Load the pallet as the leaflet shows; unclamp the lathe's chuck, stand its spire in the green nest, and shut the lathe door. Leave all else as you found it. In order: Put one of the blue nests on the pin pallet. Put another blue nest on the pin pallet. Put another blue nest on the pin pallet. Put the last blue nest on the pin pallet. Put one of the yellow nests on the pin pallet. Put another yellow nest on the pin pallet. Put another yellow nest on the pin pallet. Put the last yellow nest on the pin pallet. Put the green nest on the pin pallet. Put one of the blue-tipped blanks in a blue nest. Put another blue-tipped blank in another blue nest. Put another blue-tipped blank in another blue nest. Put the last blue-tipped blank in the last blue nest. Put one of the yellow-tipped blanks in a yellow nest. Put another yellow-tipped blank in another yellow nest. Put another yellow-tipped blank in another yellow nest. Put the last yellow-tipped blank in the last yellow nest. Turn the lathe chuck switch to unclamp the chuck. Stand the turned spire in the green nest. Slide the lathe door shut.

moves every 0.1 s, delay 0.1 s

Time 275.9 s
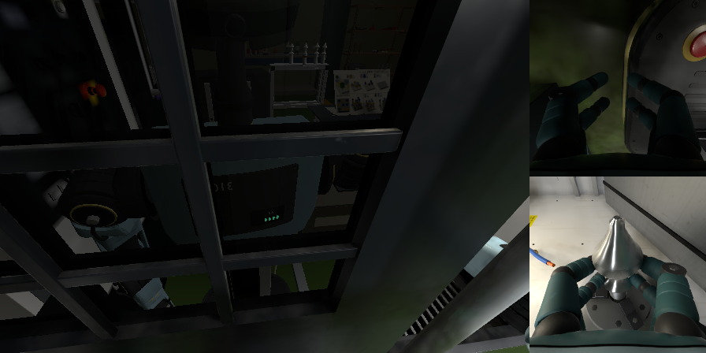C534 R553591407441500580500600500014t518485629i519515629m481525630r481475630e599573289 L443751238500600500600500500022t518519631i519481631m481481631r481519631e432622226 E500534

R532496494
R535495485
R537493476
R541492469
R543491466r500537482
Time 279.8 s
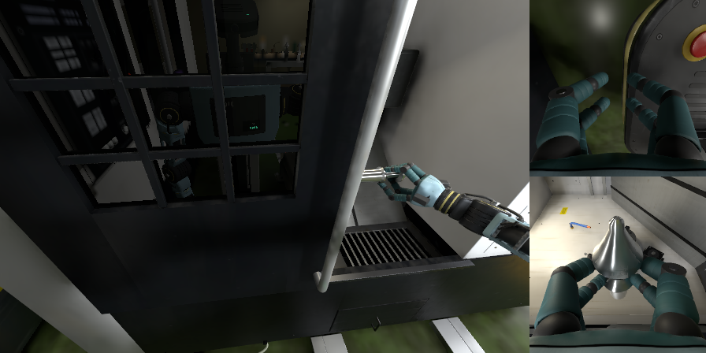C534 R593586384441500580500600500014t518485629i519515629m481525630r481477629e621565269 L443751238500600500600500500022t518519631i519481631m481481631r481519631e432622230 E500534

B426492500
Ri499470482m499461479r499535483 B427492500
Ri499470482m499461479r499535483 B429493500
Ri499470483m499461479r499535483 B432493499
B437494499
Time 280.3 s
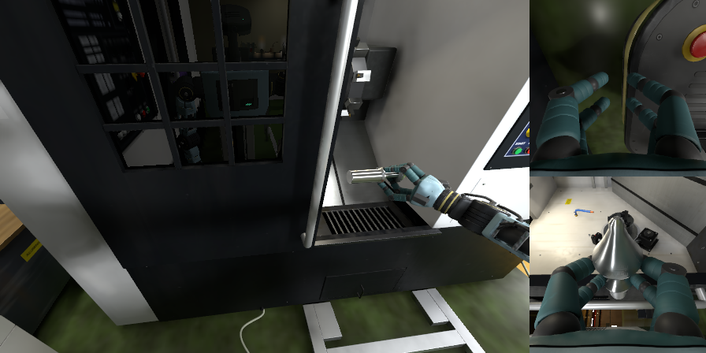C534 R593586384441500580500600500014t518485629i519515629m481525630r481476629e620566269 L443751238500600500600500500022t518519631i519481631m481481631r481519631e432622230 E500534

B442494500
B447494500
B453495500
B459496499
B467497500
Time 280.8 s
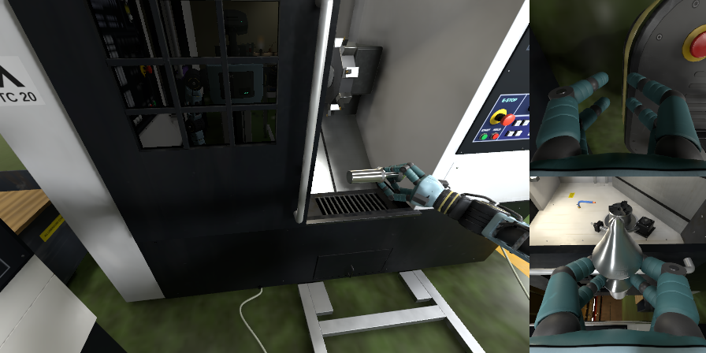C534 R593586384441500580500600500014t518485629i519515629m481525630r481476629e620566269 L443751239500600500600500500022t518519631i519481631m481481631r481519631e432622229 E500534

B475497500
B483498500
Ri499470483m499461479r499535483 B491499500
Ri499470483m499461479r499535483
Ri499470483m499461479r499535483
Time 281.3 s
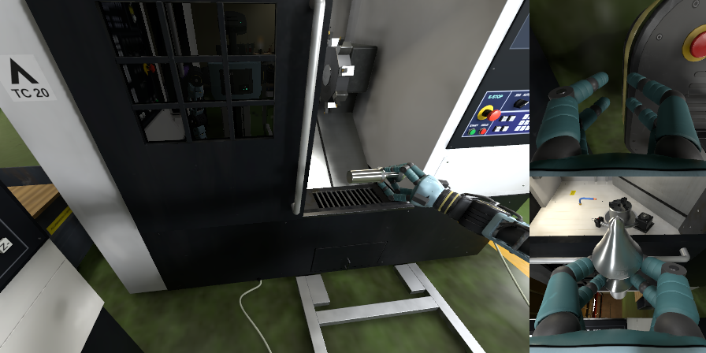C534 R593586384441500580500600500014t518485629i519515629m481525630r481476629e621566267 L443751239500600500600500500022t518519631i519481631m481481631r481519631e432622227 E500534

Ri499470483m499461479r499535483
Ri499470483m499461479r499535483
Ri499470483m499461479r499535483
Ri499470483m499461479r499535483
Rt501519492i499470484m499461479r499535484
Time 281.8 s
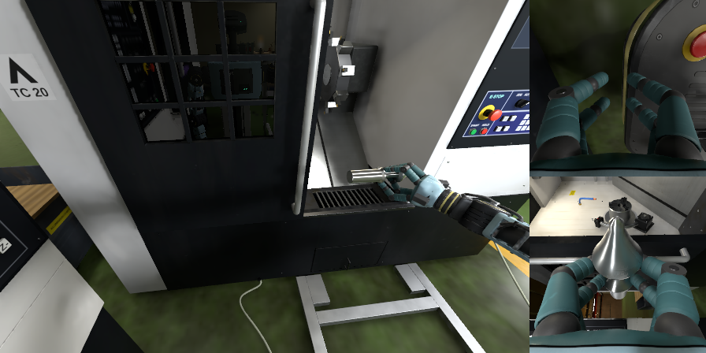C534 R593586384441500580500600500014t518485629i519515629m481525630r481476629e621566266 L443751238500600500600500500022t518519631i519481631m481481631r481519631e432622226 E500534

Ri499470484m499461479r499535484
Ri499470484m499461479r499535484
Ri499470483m499461479r499535483
Ri499470483m499461479r499535483
Ri499470483m499461479r499535483
Ri499470483m499461479r498535483
R497498498500499500500i498470483m499461479r498535483
R488499496500497499500i498470484m499461479r498535484
R473500492501492496500i498470484m499461479r498534484
R454502485502486493500i498470484m499461479r498534484e498504502
R435503476503480488500i498470484m498461479r498535484e498506503
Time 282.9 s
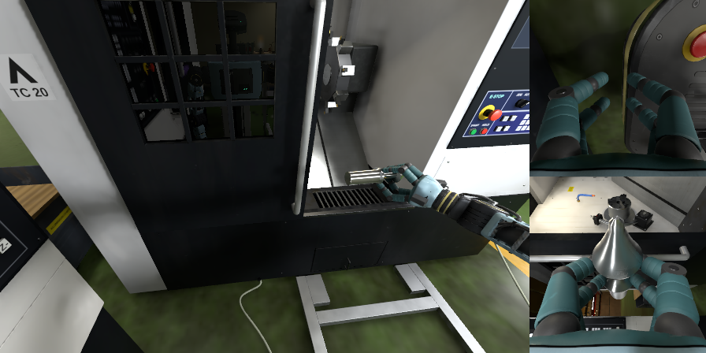C534 R590586383438501579502600500014t518485629i519515629m481525630r481477629e621565266 L443751238500600500600500500022t518519631i519481631m481481631r481519631e432622226 E500534

R420505466505474483500i498470484m498462479r498535484e498507501
R410507456509470478500i498470483m498462479r498534484e498507501
R406509446513468474500t501519491i498470483m498462479r498534484e498508501
R408509439518468469500i498470483m498462479r498534484e499508499
R416510436524470466500i498470483m498462479r498534484e499509498
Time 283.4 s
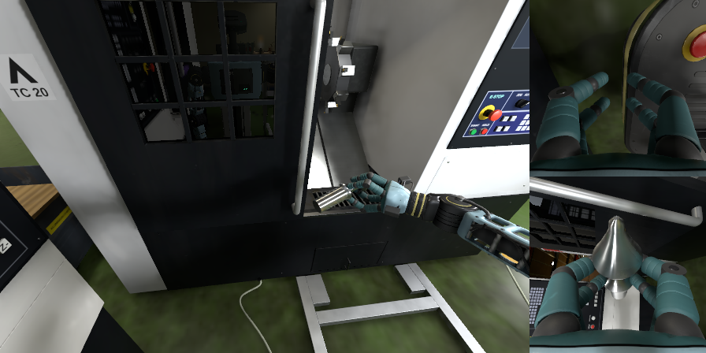C534 R559589370417514554524596513015t518485629i519515629m481524629r481477629e621568266 L443751238500600500600500500022t518519631i519481631m481481631r481519631e432622226 E500534

R428508438529474465500i498470483m498462479r498534484e501508494
R441505444531479466500i498470483m498462479r498534484e501506494
R453501452532484469500i498470483m498463479r498534484e502505493
R463496461530489473500i498470483m498463479r498534484e501504495
R470492469528492477500i498470483m498463480r498534484e501502497
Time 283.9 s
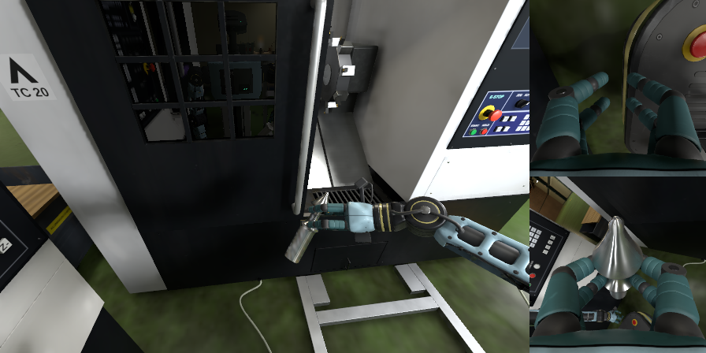C534 R533594348414537536551568553015t518485629i519515629m481524629r481477629e621570264 L443752238500600500600500500022t518519631i519481631m481481631r481519631e433622226 E500534

R476487476525495481500i498470483m498463480r498534484e499502500
R480482481522497483500i498470483m498463480r498534484e498504502
R482477484520499485500i498470483m498463480r498534484e496505505
R484471486518500486500i498470483m498463480r498534484e494505509
R486467488516501488500i498470483m498463480r498534484e492505512
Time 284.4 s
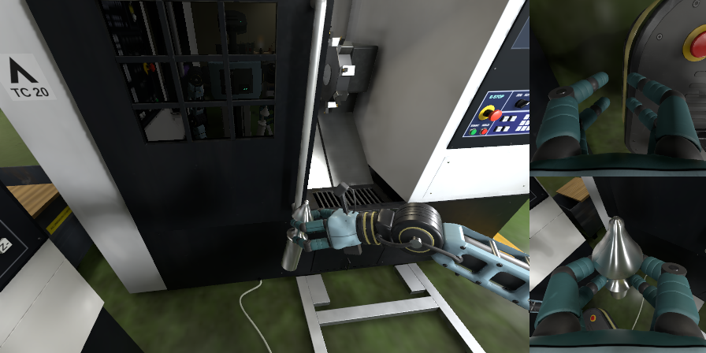C534 R522590337426549545561522576015t518485629i519515629m481524629r481477629e621571263 L443751238500600500600500500022t518519631i519481631m481481631r481519631e432622226 E500534

R489469490512501490500i498470483m498463480r498534484e492504513
R492476493508501494500i498470483m498463480r498534484
Ri498470483m498463480r498534484
Ri498470483m498463480r498534484
R499497498501500500500i498470483m498463480r498534484
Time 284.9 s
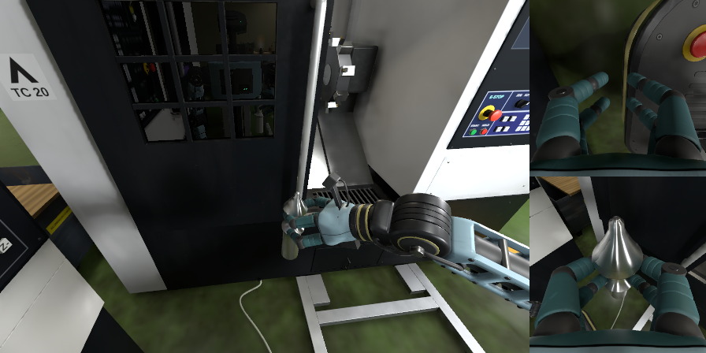C534 R518580334433550555564502577015t518485629i519515629m481524629r481477629e619573267 L443751238500600500600500500022t518519631i519481631m481481631r481519631e433622226 E500534

Ri498470483m498463480r498534484
Ri498470483m498463480r498534484
Ri498470483m498463480r498534484
Ri498470483m498463480r498534484e496507501
R500499499501500499500i498470483m498463480r498534484e491523501
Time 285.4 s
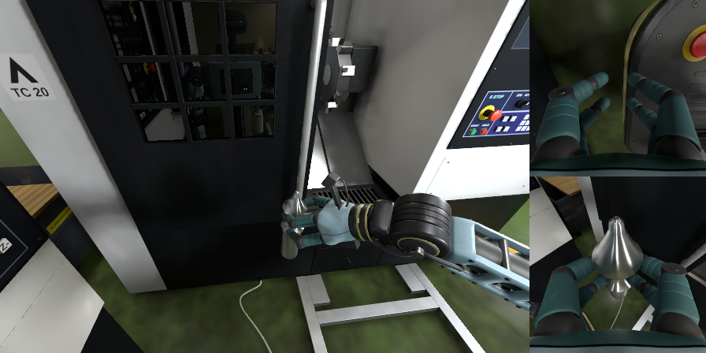C534 R518579333433550555564501577015t518485629i519515629m481524629r481477629e619573268 L443751238500600500600500500022t518519631i519481631m481481631r481519631e433622226 E500534

Ri498470483m498463480r498534484e483539501
Ri498470483m498463480r498534484e475550500
R500498499i498470483m498463480r498534484e467555499
Ri498470483m498463480r498534484e459558498
Ri498470483m498463480r498534484e450558498
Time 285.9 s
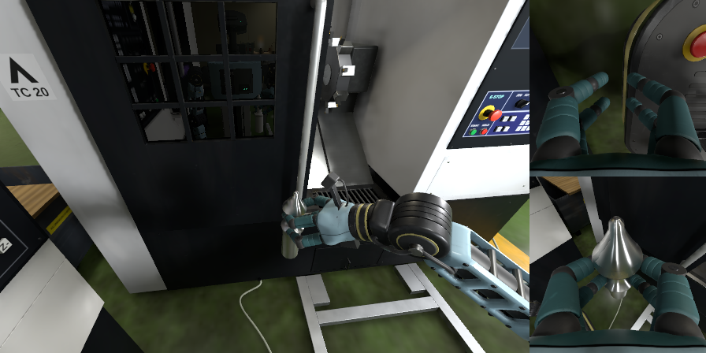C534 R518579333433550555563500577015t518485629i519515629m481524629r481477629e612587268 L443751238500600500600500500022t518519631i519481631m481481631r481519631e432622226 E500534

Ri498470483m498463480r498534484e442556497
Ri498470483m498463480r498534484e435551496
Ri498470483m498463480r498534484e429545495
Ri498470483m498463480r498534484e424538495
R499499499i498470483m498463480r498534484e421530494
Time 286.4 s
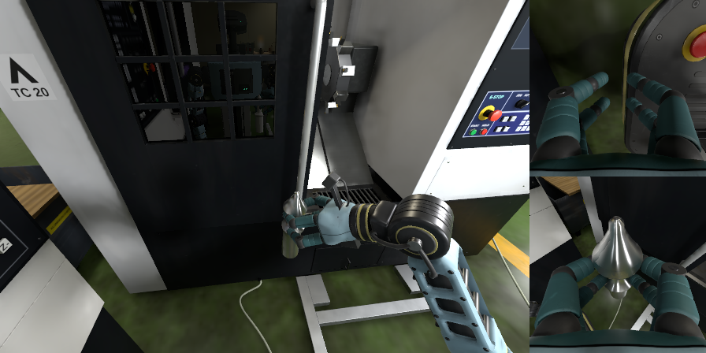C534 R518579333433550555564500577015t518485629i519515629m481524629r481477629e590608266 L443752238500600500600500500022t518519631i519481631m481481631r481519631e433622227 E500534

Ri498470483m498463480r498534484e434519495
Ri498470483m498463480r498534484
Ri498470483m498463480r498534484
Ri498470483m498463480r498534484
Ri498470483m498463480r498534484
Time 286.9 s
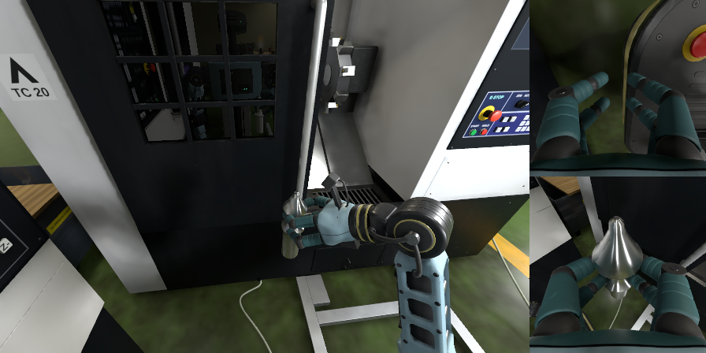C534 R518580334433550555564500577015t518485629i519515629m481524629r481477629e568616264 L443752238500600500600500500022t518519631i519481631m481481631r481519631e433622227 E500534

Ri498470483m498463480r498534484
Ri498470483m498463480r498534484
Ri498470483m498463480r498534484 B499500500
Ri498470483m498463480r498534484 B496499500
Ri498470483m498463480r498534484 B492499500
Ri498470483m498463480r498534484 B488498499
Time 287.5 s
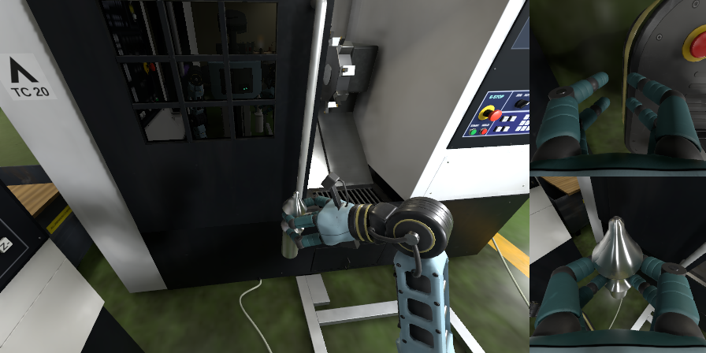C534 R518580333433550555564500577015t518485629i519515629m481524629r481477629e567616264 L443752238500600500600500500022t518519631i519481631m481481631r481519631e433622227 E500534

Ri498470483m498463480r498534484 B483497499
Ri498470483m498463480r498534484 B478496499
Ri498470483m498463480r498534484 B474496499
Ri498470483m498463480r497534484 B470495498
Ri498470483m498463480r497534484 B466494498
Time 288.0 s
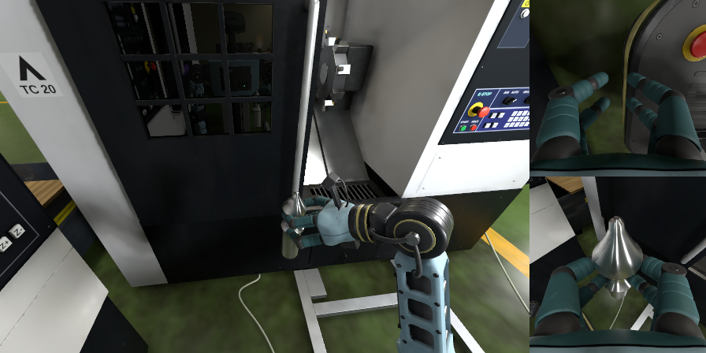C534 R518579333433550555564500577015t518485629i519515629m481524629r481477629e567616266 L443752238500600500600500500022t518519631i519481631m481481631r481519631e433622228 E500534

Ri497470483m498463480r497534484 B462493498
Ri497470483m498463480r497534484 B458493498
Ri497470483m498463480r497534484 B455492497
Ri497470483m498463480r497534484 B451492497
Ri497470483m498463480r497534484 B447491497
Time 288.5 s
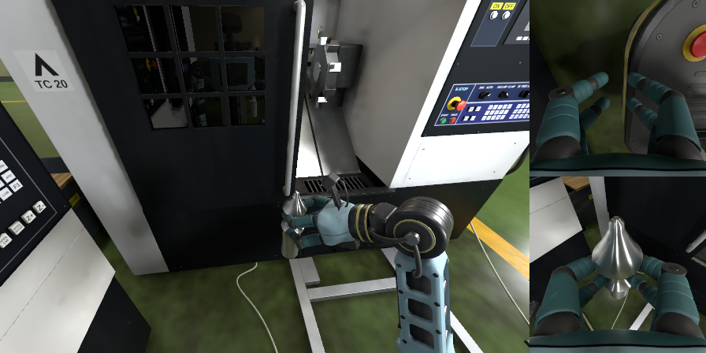C534 R518579333433550555564500577015t518485629i519515629m481524629r481477629e567616267 L443752238500600500600500500022t518519631i519481631m481481631r481519631e433622229 E500534

Ri497470483m498463480r497534484 B444491497
Ri497470483m498463480r497534484 B441490497
Ri497470483m497463480r497534484 B439490497
Ri497470483m497463480r497534484 B436489496
Ri497470483m497463480r497534484 B433489496
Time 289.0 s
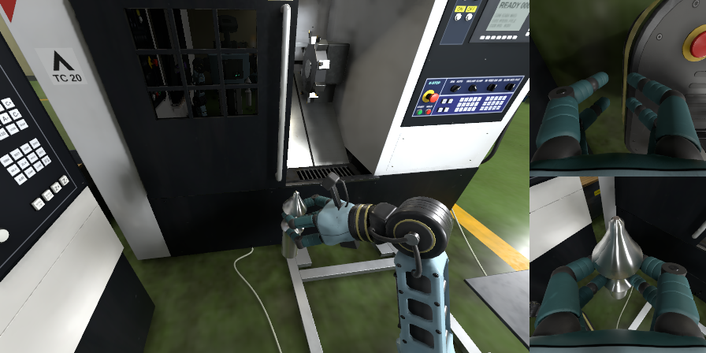C534 R518579333433550555564500577015t518485629i519515629m481524629r481477629e567616267 L443752238500600500600500500022t518519631i519481631m481481631r481519631e433622230 E500534

Ri497470483m497463480r497534484 B431488496
Ri497470483m497463480r497534484 B429488496
Ri497470483m497463480r497534484 B427488496
Ri497470483m497463480r497534484 B425487496
Ri497470483m497463480r497534484 B424487496
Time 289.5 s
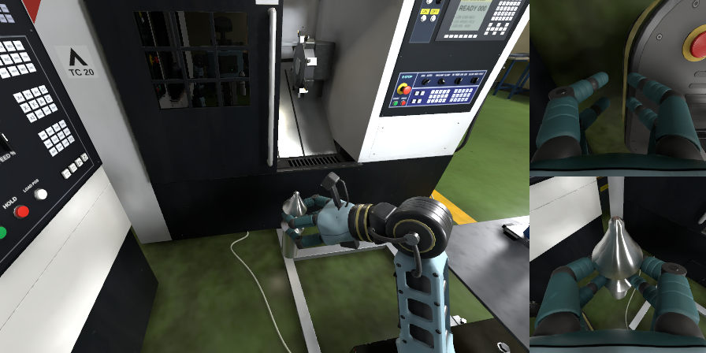C534 R518580333433550555564500577015t518485629i519515629m481524629r481477629e567616268 L443752238500600500600500500022t518519631i519481631m481481631r481519631e432622230 E500534

Ri497470483m497463480r497534484 B424487496
Rt502520491i497470483m497463480r497534484 B423487496
Ri497470483m497463480r497534484 B422487496
Ri497470483m497463480r497534484 B421487496
Ri497470483m497463480r497534484 B422487495
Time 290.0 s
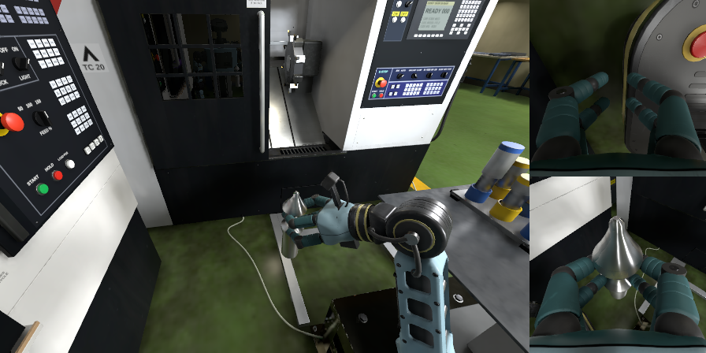C534 R518580334433550555564500577015t519485629i519515629m481524629r481477629e567616268 L443752238500600500600500500022t518519631i519481631m481481631r481519631e432622231 E500534

Ri497470483m497463480r497534484 B422487495
Ri497470483m497463480r497534484 B423487496
Ri497470483m497463480r497534484 B423487496
Ri497470483m497463480r497534484 B424487496
Ri497470483m497463480r497534484 B425487496
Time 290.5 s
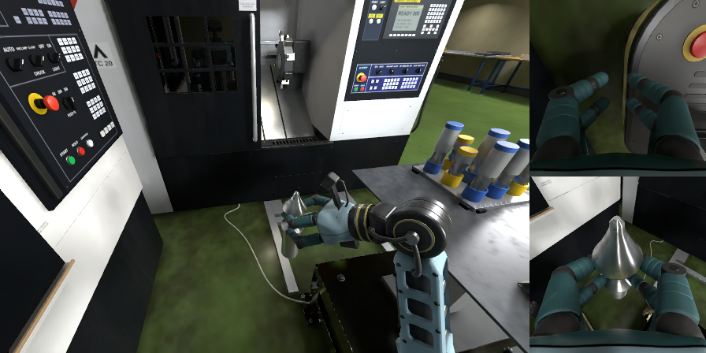C534 R518580334433550555564500577015t519485629i519515629m481524629r481477629e567616264 L443752238500600500600500500022t518519631i519481631m481481631r481519631e433622227 E500534

Ri497470483m497463480r497534484 B427488496
Ri497470483m497463480r497534484 B429488496
Ri497470483m497463480r497534484 B430488496
Ri497470483m497463480r497534484 B432489496
Ri497470483m497463480r497534484 B435489496
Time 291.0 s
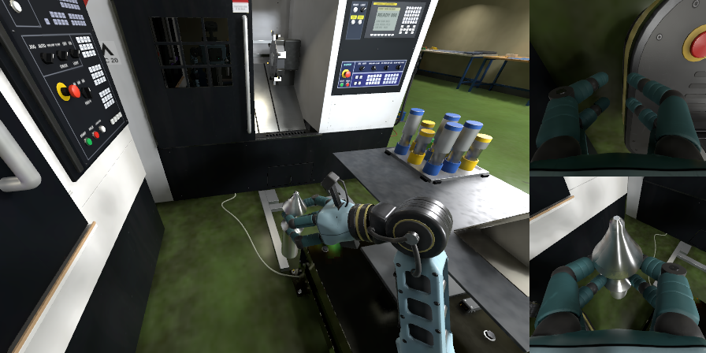C534 R518580334433550555564500577015t519485629i519515629m481524629r481477629e567616268 L443752238500600500600500500022t518519631i519481631m481481631r481519631e433622230 E500534

Ri497470483m497463480r497534484 B438489497
Ri497470483m497463480r497534484 B441490497
Ri497470483m497463480r497534484 B444491497
Ri497470483m497463480r497534484 B447491497
Ri497470483m497463480r497534484 B450491497
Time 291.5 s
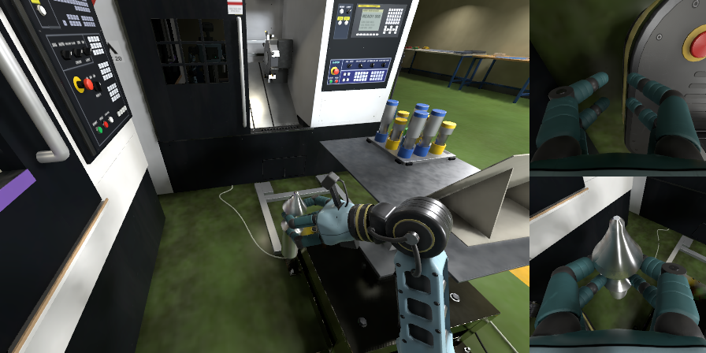C534 R518579334433550555564500577015t519485629i519515629m481524629r481477629e567616265 L443752239500600500600500500022t518519631i519481631m481481631r481519631e433622227 E500534

Ri497470483m497463480r497534484 B453492497
Ri497470483m497463480r497534484 B457493498
Ri497470483m497463480r497534484 B461494498
Ri497470483m497463480r497534484 B466494498
Ri497470483m497463480r497534484 B469495498
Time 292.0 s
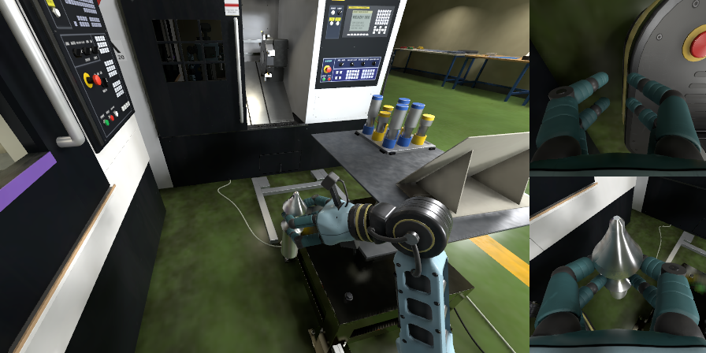C534 R518579334433550555564500577015t519485629i519515629m481524629r481477629e567616265 L443752239500600500600500500022t518519631i519481631m481481631r481519631e433622227 E500534

Ri497470483m497463480r497534484 B473495499
Ri497470483m497463480r497534484 B478496499
Ri497470483m497463480r497534484 B482497499
Ri497470483m497463480r497534484 B486498499
Ri497470483m497463480r497534484 B491498499
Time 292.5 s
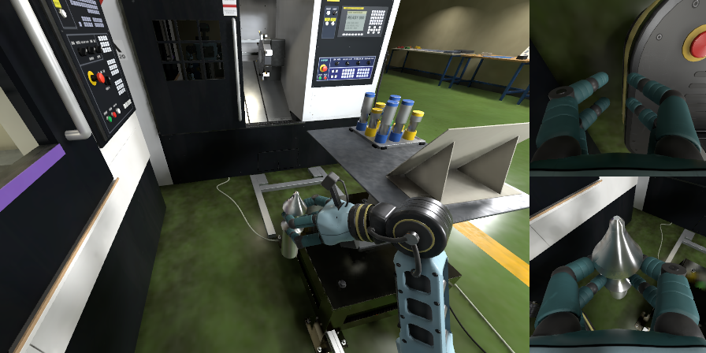C534 R518580334433550555564500577015t519485629i519515629m481524629r481477629e567616265 L443752239500600500600500500022t518519631i519481631m481481631r481519631e433622228 E500534

Ri497470483m497463480r497534484 B496499500
Rt501520490i497470483m498463480r497534484 B497500501
Ri497470483m498463480r497534484 B494501503
Ri497470483m498463480r497534484 B487501506
Ri497470483m498463480r497534484 B480501509
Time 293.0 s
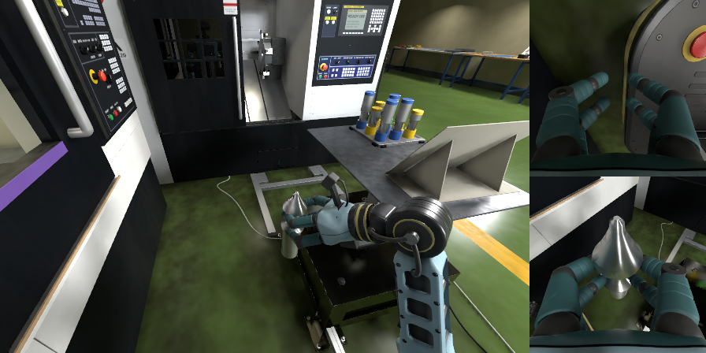C534 R518580333433550555564500577015t519485629i519515629m481524629r481477629e567616264 L443752238500600500600500500022t518519631i519481631m481481631r481519631e433622227 E500534

Ri497470483m498463480r497534484 B473502512
Ri497470483m498463480r497534484 B467502515
Ri497470483m498463480r497534484 B461503518
Ri497470483m498463480r497534484 B456503520
Ri497470483m498463480r497534484 B450503522
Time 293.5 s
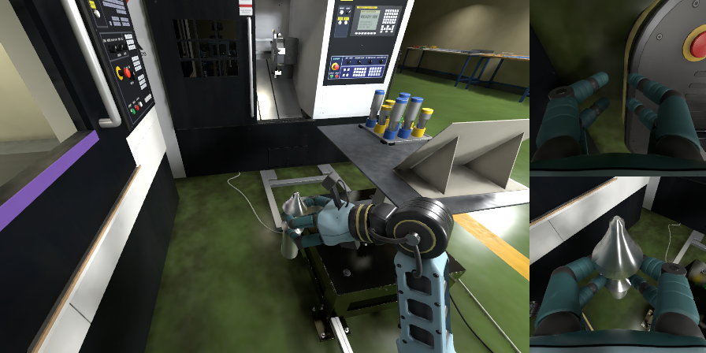C534 R518580333433550555564500577015t519485629i519515629m481524629r481477629e568616265 L443752238500600500600500500022t518519631i519481631m481481631r481519631e433622229 E500534

Ri497470483m498463480r497534484 B445503525
Ri497470483m498463480r497534484 B440503527
Ri497470483m498463480r497534484 B436504529
Ri497470483m498463480r497534484 B433504531
Ri497470483m498463480r497534484 B430504532
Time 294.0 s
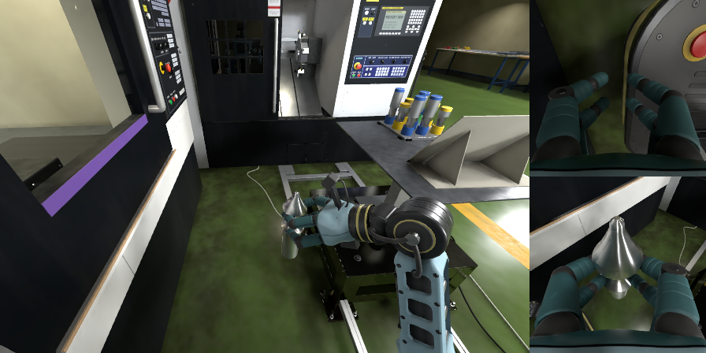C534 R518580333433550555564500577015t519485629i519515629m481524629r481477629e567616264 L443752238500600500600500500022t518519631i519481631m481481631r481519631e433622226 E500534

Ri498470483m498463480r497534484 B427503533
Ri498470483m498463480r497534484 B425503534
Ri498470483m498463480r497534484 B424504535
Ri498470483m498463481r497534484 B423504535
Ri498470483m498463481r497534484 B423504534
